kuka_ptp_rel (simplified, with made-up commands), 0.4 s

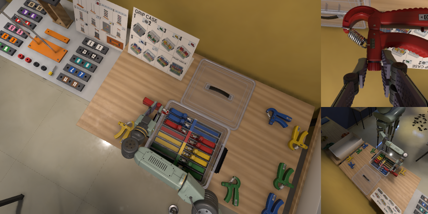R joints -47 108 -114 44 -125 87 -93, 716 628 257, 90 -3 -43, 0 100 -7, 22. Torso joints 606. Base. Camera 541 517 1090, 22 12 -97, 46 -89 0

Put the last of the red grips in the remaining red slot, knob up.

PTP_REL {A1 -0.27, A2 -0.24, A3 -0.07, A4 -0.58, A5 -0.04, A6 -0.18, A7 -0.23}
GRIP(12.5)
SET_base({forward -27.6, left -59.1, turn_left -0.01})
